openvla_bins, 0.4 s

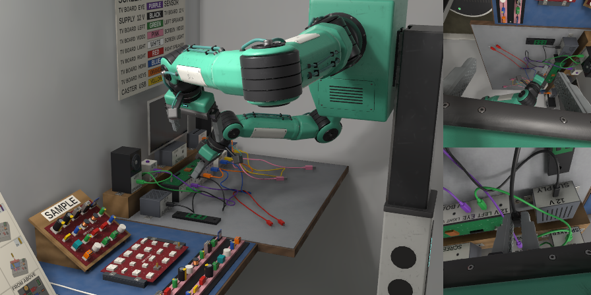R -81 85 2085, -50 74 45, -39 27 -88, 12. L -60 -41 1576, 14 69 71, -89 -23 40, 110. Base. Camera 803, 1 -96 -29

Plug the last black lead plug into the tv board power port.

118 164 170 127 123 128 0 128 128 128 128 128 128 255 128 128 128
